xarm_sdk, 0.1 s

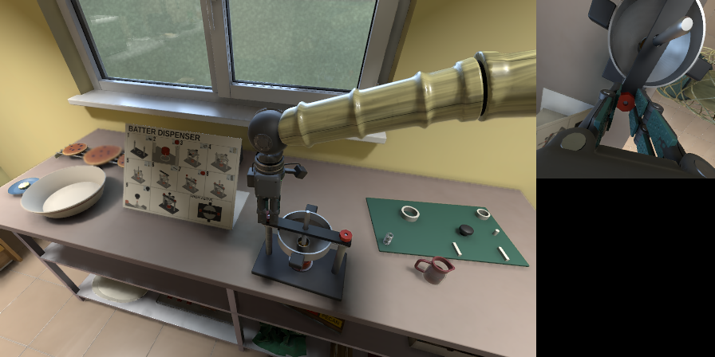R 554 178 187, 0 0 -100, -98 -20 0, 24. Base. Camera 131 28 663, 73 26 -63, 34 -94 0
arm.set_servo_cartesian([553.8, 177.7, 186.9, -179.8, 0.2, -78.6])
arm.set_gripper_position(184)
base.move(0.0, 0.0, 0.0)

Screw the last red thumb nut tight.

arm.set_servo_cartesian([554.1, 177.6, 185.9, -179.8, 0.2, -105.4])
arm.set_gripper_position(11)
